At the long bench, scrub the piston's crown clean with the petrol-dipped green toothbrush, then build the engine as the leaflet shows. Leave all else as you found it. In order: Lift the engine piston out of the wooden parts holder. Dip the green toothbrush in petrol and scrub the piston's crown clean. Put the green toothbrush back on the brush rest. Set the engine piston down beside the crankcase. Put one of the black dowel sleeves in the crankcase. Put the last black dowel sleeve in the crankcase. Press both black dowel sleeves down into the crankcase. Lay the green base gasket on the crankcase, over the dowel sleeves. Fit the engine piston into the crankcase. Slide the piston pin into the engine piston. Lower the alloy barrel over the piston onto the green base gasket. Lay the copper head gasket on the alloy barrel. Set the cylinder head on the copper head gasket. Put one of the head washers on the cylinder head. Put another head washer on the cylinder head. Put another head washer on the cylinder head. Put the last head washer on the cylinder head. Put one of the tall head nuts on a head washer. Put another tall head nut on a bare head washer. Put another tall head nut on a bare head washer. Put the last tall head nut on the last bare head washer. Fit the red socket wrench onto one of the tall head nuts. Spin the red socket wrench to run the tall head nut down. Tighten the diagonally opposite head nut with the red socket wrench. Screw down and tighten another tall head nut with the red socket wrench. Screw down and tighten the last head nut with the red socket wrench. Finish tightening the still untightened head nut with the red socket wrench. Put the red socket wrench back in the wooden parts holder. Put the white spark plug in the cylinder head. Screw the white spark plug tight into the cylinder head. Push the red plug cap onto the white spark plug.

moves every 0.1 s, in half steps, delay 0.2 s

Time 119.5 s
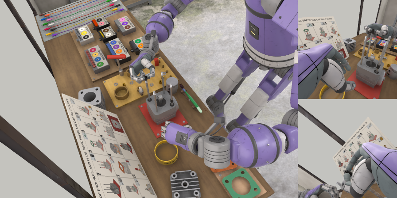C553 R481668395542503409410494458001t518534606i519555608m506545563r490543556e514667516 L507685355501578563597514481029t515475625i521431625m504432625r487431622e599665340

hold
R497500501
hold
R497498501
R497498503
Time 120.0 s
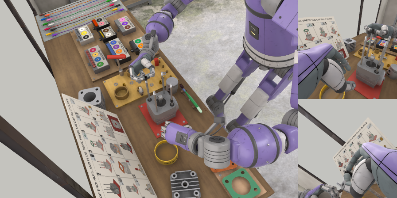C553 R481668396542503409410494458001t518534606i519555608m506545563r490543556e514667516 L507685355501578563597514481029t515475625i521431625m504432625r487431622e599665340

hold
hold
hold
R498502499
hold
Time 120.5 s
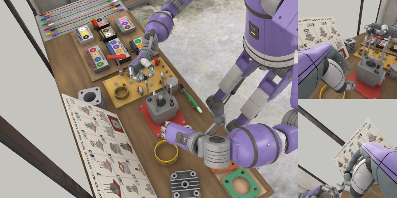C553 R480668396542503409410494458001t518534606i519555608m506545563r490543556e514667516 L507685355501578563597514481029t515475625i521431625m504432625r487431622e599665340

R500504500
R500504500
R500504500
hold
R500504500
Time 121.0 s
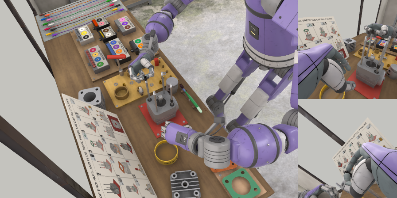C553 R480669396542503409410494458001t519534606i519555608m506545563r490543556e515667516 L507685355501578563597514481029t515475625i521431625m504432625r487431622e599665340

hold
hold
hold
R500504500
R500508500
